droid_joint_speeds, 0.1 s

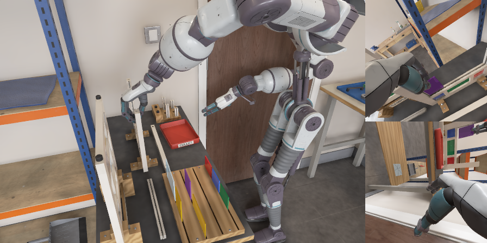R joints -38 6 -5 134 -28 -38 -25, 300 -269 -20, 37 -63 -69, 86 52 -1, 119, tips 21 -14 152, 30 130 154, 6 130 154. L joints -59 145 43 106 53 -44 98, 725 154 224, 2 -5 -100, -100 -8 -1, 0, tips 23 -51 153, 31 -69 151, 6 -69 155. Torso joints 568. Base. Camera 643 1110 774, -9 -85 -53, -99 13 -4

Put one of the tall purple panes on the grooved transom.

[0.00, 0.00, 0.00, 0.00, 0.00, 0.00, 0.00, 0.00, 0.000, 0.000, 0.000, 0.000, 0.000, 0.000, 0.000, 0.000, 0.000, -0.06, -0.02, 0.03, 0.03, -0.22, -0.04, 0.16, 1.00, 0.000, 0.000, 0.000, 0.000, 0.000, 0.000, 0.000, 0.000, 0.000, 0.000, 0.000, 0.000, 0.00]
